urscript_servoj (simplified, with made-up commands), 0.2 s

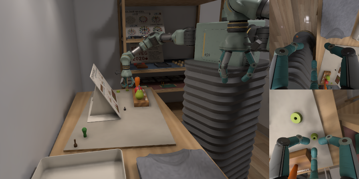R joints 86 92 -122 71 -95 66 -56, 253 -709 849, 0 0 -100, -97 -23 0, 27, tips 0 -21 133, 19 11 132, -18 11 133. L joints 96 58 -69 131 -121 136 36, 346 260 1141, 0 0 -100, 98 17 0, 66, tips 0 41 146, 36 -21 146, -35 -20 146. Torso joints 428. Base. Camera 948 644 1306, -47 -83 -30, -87 50 -3
right: servoj([1.4950, 1.6083, -2.1253, 1.2439, -1.6503, 1.1490, -0.9853])
right: rq_move(207)
right: set_thumb([0.000, -0.021, 0.133])
right: set_index([0.019, 0.011, 0.132])
right: set_middle([-0.018, 0.011, 0.133])
left: servoj([1.6833, 1.0089, -1.2115, 2.2879, -2.1121, 2.3753, 0.6245])
left: rq_move(137)
left: set_thumb([0.000, 0.041, 0.146])
left: set_index([0.036, -0.021, 0.146])
left: set_middle([-0.035, -0.020, 0.146])
set_torso([0.428])
set_base([0.000, 0.000, 0.0000])

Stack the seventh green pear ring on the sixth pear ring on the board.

right: servoj([1.4235, 1.5495, -2.1894, 1.1885, -1.5016, 1.0135, -0.9892])
right: rq_move(208)
right: set_thumb([0.000, -0.021, 0.134])
right: set_index([0.018, 0.010, 0.133])
left: servoj([1.6833, 1.0095, -1.2109, 2.2890, -2.1115, 2.3754, 0.6248])
left: set_index([0.035, -0.021, 0.146])
set_base([0.000, 0.000, -0.0005])
